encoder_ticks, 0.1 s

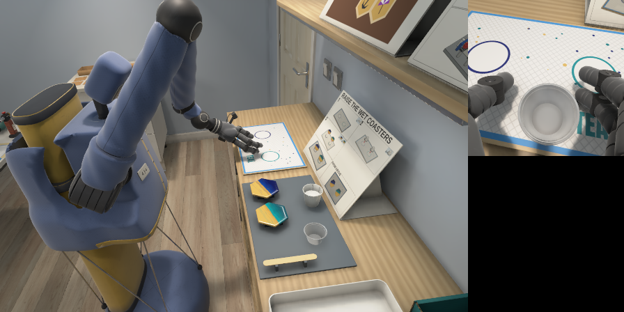R joints 145 -10 -112 136 -65 -25 -48, 572 190 47, 79 22 -58, 26 -96 -1, 80, tips 0 -52 177, 15 50 178, -15 50 178. Torso joints 461. Base. Camera 574 -976 746, -7 83 -55, 100 2 -8
3702,1937,779,3598,1307,1766,1507,80,0,-52,177,15,50,178,-15,50,178,461,0,0,2048

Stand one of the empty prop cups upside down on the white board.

3701,1945,783,3599,1310,1780,1495,80,0,-52,177,15,50,178,-15,50,178,461,0,0,2048
